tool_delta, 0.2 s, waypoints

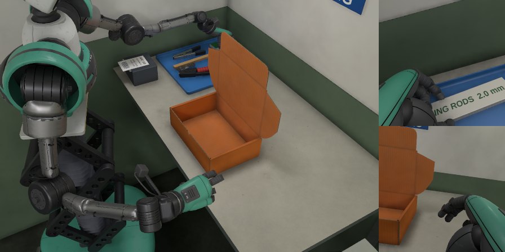R 25 817 646, 19 74 64, 88 -42 22, 66, tips 15 6 124, 24 87 126, 6 88 125, -10 40 66, -22 39 60. L 172 934 1500, 24 91 -34, -83 1 -56, 20, tips 15 -23 124, 15 -71 125, 6 -44 65, -10 -41 58, -21 -41 53. Base. Camera 957, -1 68 73, 100 1 0

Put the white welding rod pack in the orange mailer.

R500500500500500500501t500500500i500500500m500500500r500500501l500500499 L508500482500500500485t502475492i504526492m500500498r499499499l500499499
